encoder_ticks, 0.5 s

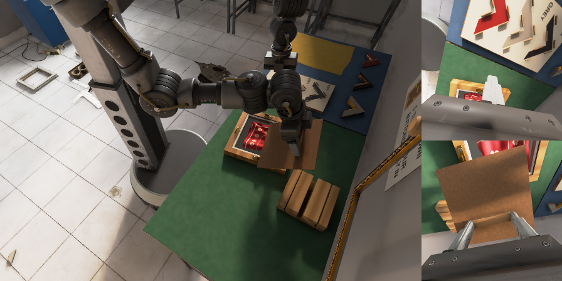R joints 18 -3 -8 84 3 -80 12, 600 -186 153, 37 5 -93, 10 99 9, 79. L joints 74 9 -125 77 -44 -13 65, 521 102 112, 13 -7 -99, 99 -8 14, 0. Torso joints 917. Base. Camera 480 -649 741, -19 55 -81, 96 26 -5
2252,2017,1958,3000,2077,1142,2189,79,2894,2152,631,2928,1545,1896,2783,0,917,0,0,2048

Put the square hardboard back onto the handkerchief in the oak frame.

2294,1995,1831,2890,2144,1017,2276,60,2894,2152,631,2929,1545,1896,2783,0,917,0,0,2048
